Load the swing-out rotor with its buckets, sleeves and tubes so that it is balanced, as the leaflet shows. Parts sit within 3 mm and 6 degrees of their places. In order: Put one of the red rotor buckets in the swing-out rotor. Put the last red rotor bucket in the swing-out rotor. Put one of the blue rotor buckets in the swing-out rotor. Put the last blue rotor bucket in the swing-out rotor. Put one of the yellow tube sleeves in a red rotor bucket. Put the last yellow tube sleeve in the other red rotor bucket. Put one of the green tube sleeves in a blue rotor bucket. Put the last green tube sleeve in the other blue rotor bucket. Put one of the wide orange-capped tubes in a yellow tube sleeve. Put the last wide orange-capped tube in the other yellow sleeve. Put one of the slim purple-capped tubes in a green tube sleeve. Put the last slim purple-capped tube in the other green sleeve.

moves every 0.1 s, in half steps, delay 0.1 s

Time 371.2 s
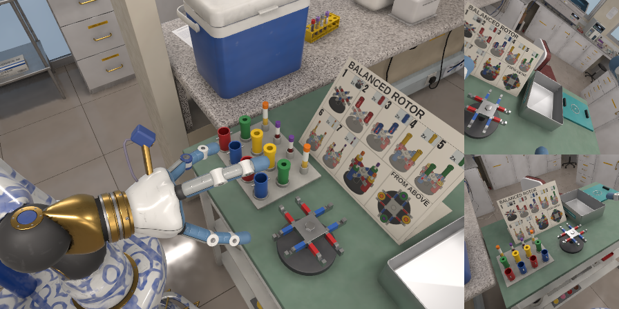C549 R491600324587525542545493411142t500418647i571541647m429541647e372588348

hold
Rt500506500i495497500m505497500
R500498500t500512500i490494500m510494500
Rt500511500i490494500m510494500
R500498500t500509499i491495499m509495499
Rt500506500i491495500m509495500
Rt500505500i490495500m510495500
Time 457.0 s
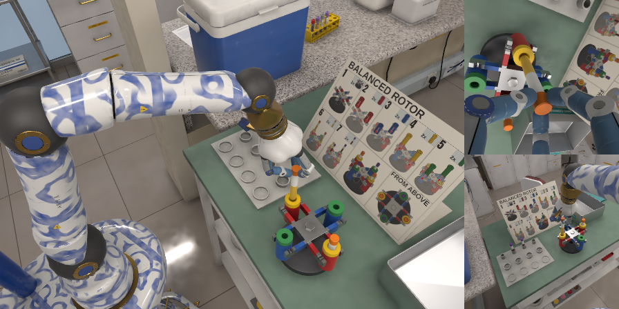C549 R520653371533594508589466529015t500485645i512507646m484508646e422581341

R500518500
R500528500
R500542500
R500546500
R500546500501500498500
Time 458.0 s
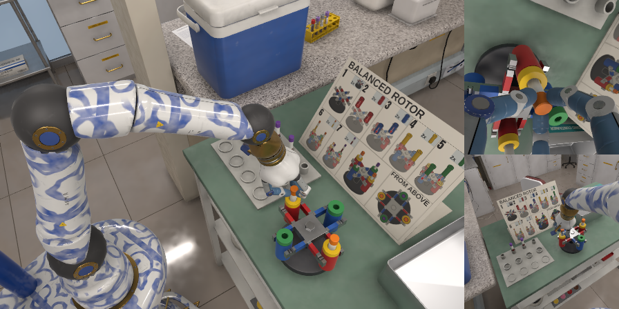C549 R520672371534594508589465529015t500485645i512507646m484508646e426582344

R500502500
hold
hold
R500498500t500505498i493496497m508496496
R500494500t500502499i498499499m503499499
R500484500t500499500i501500500m499500500
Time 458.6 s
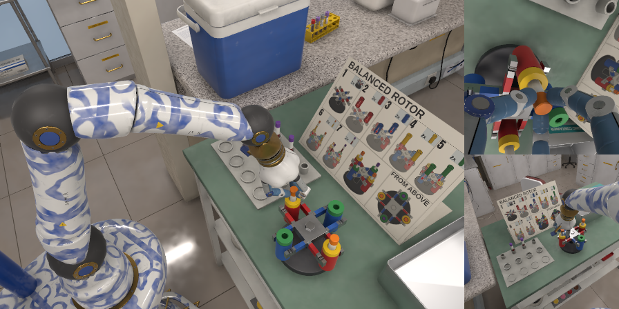C549 R520671371534594508589465529016t500485646i513507646m484508646e426582344

R501474502t500499500i501501500m499501500
R501468517500498500500t500498500i501501500m498501500
R502470534500496500500t500498500i502501500m498501500
R506488562500492500500t500494500i506504500m495503500
R511508587502486501500t500492500i506504500m495503500
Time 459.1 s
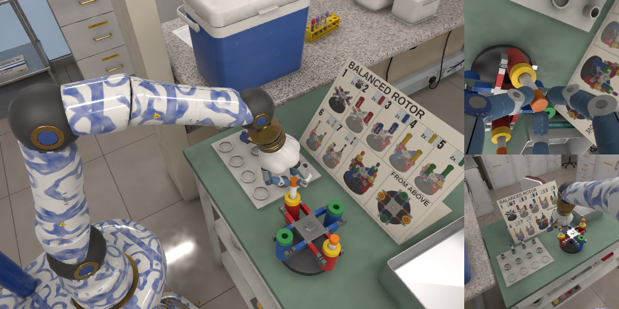C549 R521665379534594509588465532023t500481646i516509646m481510646e427582346

R512520598502482501500t500493500i505503500
R510524597502480501500t500497500m499501500
R508528597504480501500i502501500m501501500
R509530595504480499500
R509532595503480497500
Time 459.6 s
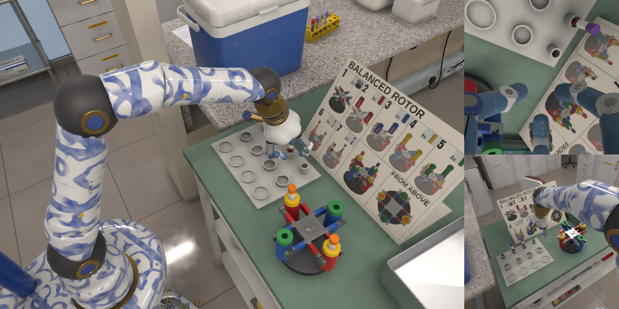C549 R524672406530594516581466547034t500475646i521512646m478512646e437588357

R509532595503480497500
R510534591504482499500
R509534580504486499500
R507534554502490499500
R504530528
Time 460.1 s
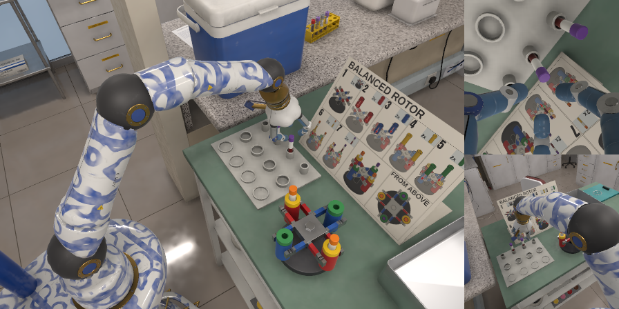C549 R526681428528593522573464558034t500475646i521513646m479513646e446597368

R501516511502498499500
hold
hold
hold
R502516499t500501500i498499500m501499500
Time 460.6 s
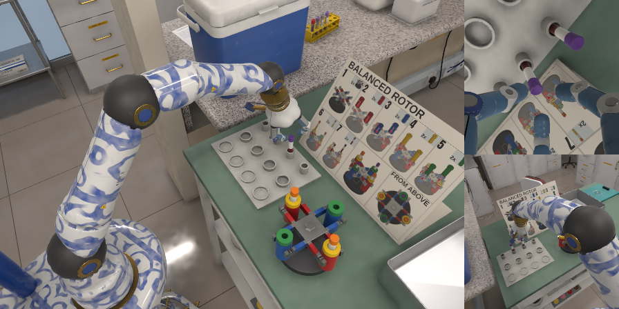C549 R526683430529593523573463558034t500475646i521513646m479513646e447598369

R502532499t500504500i497498500m503498500
R502534501t500504501
R500524500501500498500i496498500m503498500
R501512498t500504500i496498500m503498500
R501504498t500505500m503498501
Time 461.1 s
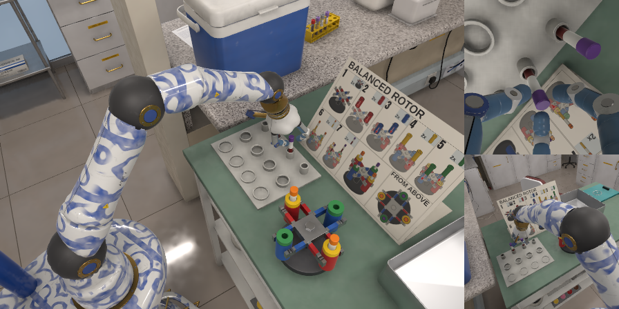C549 R527690430529593523572463558025t500480647i517510646m482510646e448600370

Rt500505500i496498501m503498501
Rt500505500i496498500m504498500
Rt500505500i496497500m505497500
Rt500505500i495497500m505497500
Rt500501499i499499499m501499499
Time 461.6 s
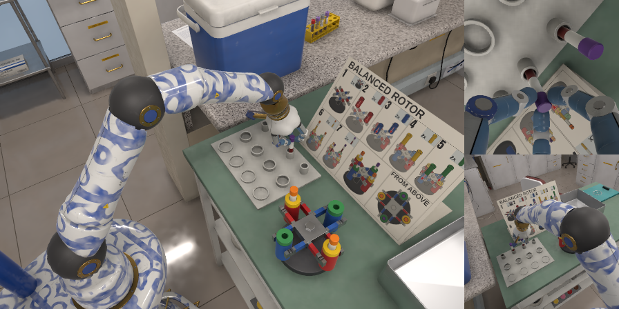C549 R527690430529593523572463558014t500487647i513508647m486508648e448600370

Rt500503498i494497497m505497497
R500498500t500507496i490494494m510495494
R500484500t500509495i489493493m512494493
R500470500t500508496i489494494m511494494
R500458500
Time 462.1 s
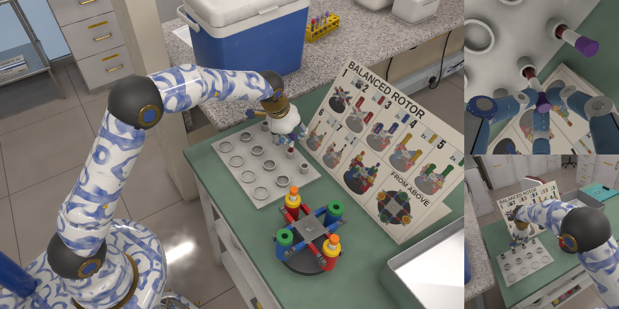C549 R527687429529593523572463558011t500487646i512507646m487507646e448599370

R500448500
R501432496
R502416492500502500500
R503406482501506502500
R505402470501510502500
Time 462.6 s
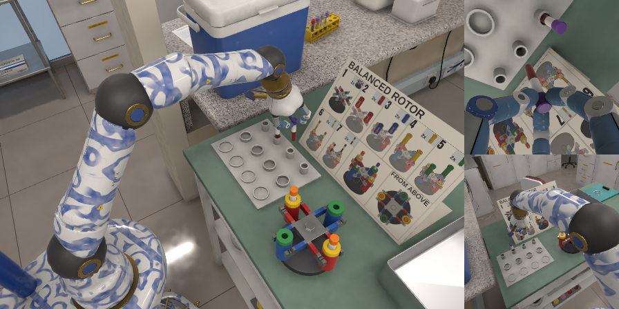C549 R527667428529593523574463556011t500487646i512507646m487507646e444595366

R509408450501514502500
R511416436501516504500
R510434419501518504500
R507454406499518504500
R504474397499520504500
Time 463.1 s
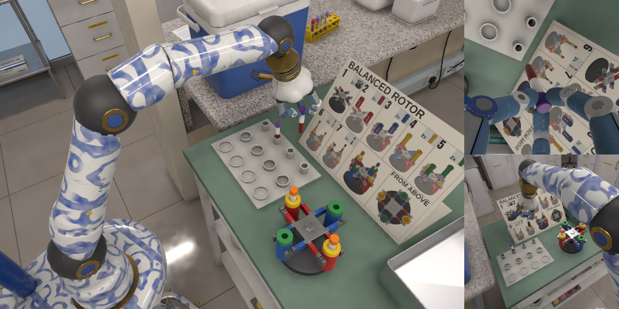C549 R529647408530593520582464544011t500487646i512507646m487507646e439589356

R498488395499520504500
R493494393499520504500
R486498393497522503500
R479500396497522503500
R473498396497520503500
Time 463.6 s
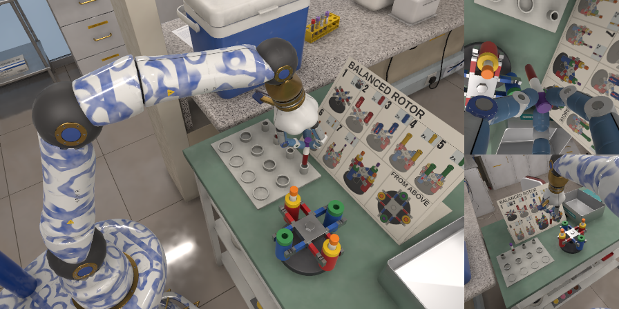C549 R526645379531594513590466527011t500487646i512507646m487507646e429583345

R469498396497518503500
R463502401495518503500
R459504406495516503500
R460506413495514503500
R469512436495510503500
